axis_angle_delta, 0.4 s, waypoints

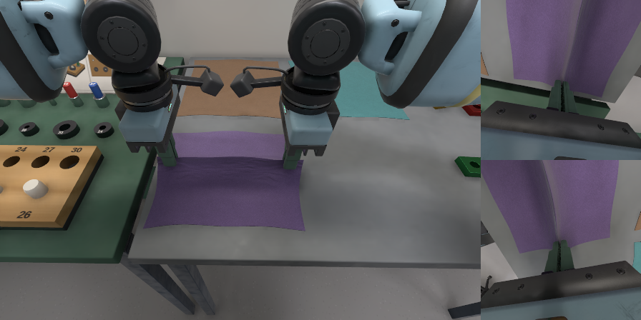R 477 -84 43, 0 1 -100, 100 0 0, 3. L 483 121 43, 1 0 -100, -100 2 -1, 3. Base. Head 0 50. Camera 221 0 348, 64 0 -77, 0 -100 0

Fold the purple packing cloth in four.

right position: -0.1 -0.2 4.9; rotation: 0.04 1.00 -0.04 0.3; gripper: 0.6
left position: -0.3 -0.2 4.9; rotation: 0.02 0.37 0.93 0.4; gripper: 0.6
base: 0.0 0.0 0.0
